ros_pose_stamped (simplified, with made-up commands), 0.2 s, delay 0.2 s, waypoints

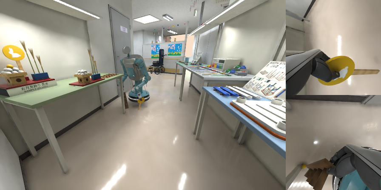R 321 -116 314, 27 74 -61, -35 -52 -78, 7, tips 15 32 125, 22 53 125, 4 55 125. L 291 373 300, -46 -8 -88, -41 -87 30, 4, tips 15 -35 124, 21 -53 126, 5 -54 125. Base. Camera 1412 1564 1036, -65 -67 -37, -71 70 -1
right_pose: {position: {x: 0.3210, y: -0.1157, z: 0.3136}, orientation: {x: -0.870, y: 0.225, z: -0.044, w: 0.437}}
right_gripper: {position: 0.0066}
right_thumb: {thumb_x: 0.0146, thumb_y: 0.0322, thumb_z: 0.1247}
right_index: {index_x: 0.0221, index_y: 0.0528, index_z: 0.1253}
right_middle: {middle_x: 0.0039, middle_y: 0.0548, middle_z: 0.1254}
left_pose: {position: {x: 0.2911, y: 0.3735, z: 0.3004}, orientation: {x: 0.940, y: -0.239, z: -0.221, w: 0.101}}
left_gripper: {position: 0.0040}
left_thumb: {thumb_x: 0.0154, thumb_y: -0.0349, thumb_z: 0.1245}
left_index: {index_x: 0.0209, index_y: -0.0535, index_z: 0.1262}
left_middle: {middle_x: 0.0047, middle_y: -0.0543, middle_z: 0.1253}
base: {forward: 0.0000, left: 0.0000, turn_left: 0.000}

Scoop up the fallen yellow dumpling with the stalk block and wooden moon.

right_pose: {position: {x: 0.3286, y: -0.1195, z: 0.3095}, orientation: {x: -0.872, y: 0.181, z: -0.023, w: 0.453}}
right_gripper: {position: 0.0000}
right_thumb: {thumb_x: 0.0195, thumb_y: 0.0680, thumb_z: 0.1077}
right_index: {index_x: 0.0191, index_y: 0.0338, index_z: 0.1165}
right_middle: {middle_x: 0.0044, middle_y: 0.0458, middle_z: 0.1214}
left_pose: {position: {x: 0.2842, y: 0.3743, z: 0.2955}, orientation: {x: 0.946, y: -0.194, z: -0.220, w: 0.137}}
left_gripper: {position: 0.0000}
left_thumb: {thumb_x: 0.0159, thumb_y: -0.0499, thumb_z: 0.1195}
left_index: {index_x: 0.0208, index_y: -0.0444, index_z: 0.1231}
left_middle: {middle_x: 0.0040, middle_y: -0.0490, middle_z: 0.1229}
base: {forward: 0.0002, left: 0.0003, turn_left: 0.000}
